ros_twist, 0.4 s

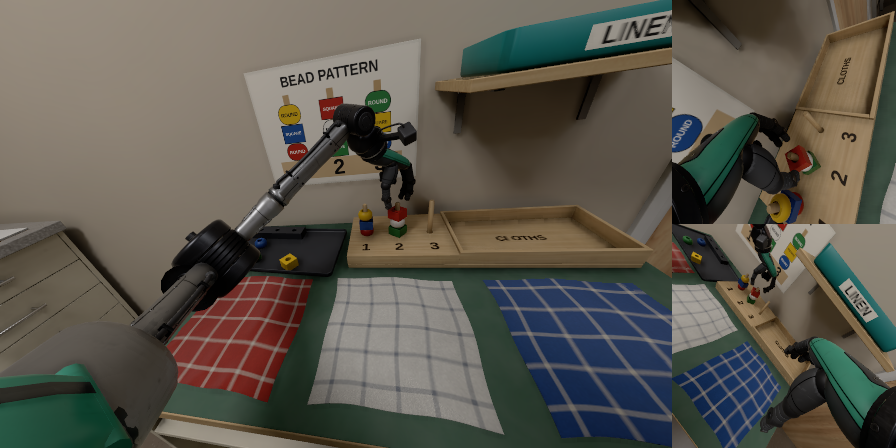R 515 -189 265, 9 0 -100, 74 67 7, 96, tips 15 -12 123, 21 106 124, 4 106 125, -13 107 122, -28 104 102. L 690 205 139, -1 0 -100, -94 33 1, 46, tips 15 -16 125, 24 -77 126, 6 -77 125, -10 -40 66, -22 -39 59. Base. Head 32 17. Camera 201 49 380, 71 50 -50, 50 -85 -14

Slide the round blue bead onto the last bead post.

right_twist: {linear: {x: 0.000, y: 0.000, z: 0.000}, angular: {x: 0.00, y: 0.00, z: 0.00}}
right_gripper: {position: 0.096}
right_thumb: {thumb_x: 0.000, thumb_y: 0.000, thumb_z: 0.000}
right_index: {index_x: 0.000, index_y: 0.000, index_z: 0.000}
right_middle: {middle_x: 0.000, middle_y: 0.000, middle_z: 0.000}
right_ring: {ring_x: 0.000, ring_y: 0.000, ring_z: 0.000}
right_little: {little_x: 0.000, little_y: 0.000, little_z: 0.000}
left_twist: {linear: {x: -0.047, y: 0.118, z: 0.038}, angular: {x: 0.00, y: -0.01, z: -0.17}}
left_gripper: {position: 0.046}
left_thumb: {thumb_x: 0.000, thumb_y: 0.000, thumb_z: 0.000}
left_index: {index_x: 0.000, index_y: 0.000, index_z: 0.000}
left_middle: {middle_x: 0.000, middle_y: 0.000, middle_z: 0.000}
left_ring: {ring_x: 0.000, ring_y: 0.000, ring_z: 0.000}
left_little: {little_x: 0.000, little_y: 0.000, little_z: 0.000}
cmd_vel: {linear: {x: 0.000, y: 0.000}, angular: {z: 0.000}}
head: {pan: 0.00, tilt: 0.00}
